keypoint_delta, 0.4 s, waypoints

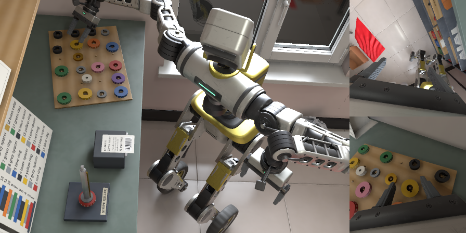R -317 1258 1400, -46 71 -54, -76 0 65, 65. L 344 1038 578, 0 100 0, -72 0 70, 110. Base. Camera 1323, 7 78 62, 100 -9 0

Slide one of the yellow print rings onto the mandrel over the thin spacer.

R501538496501501501501500501 L500500500
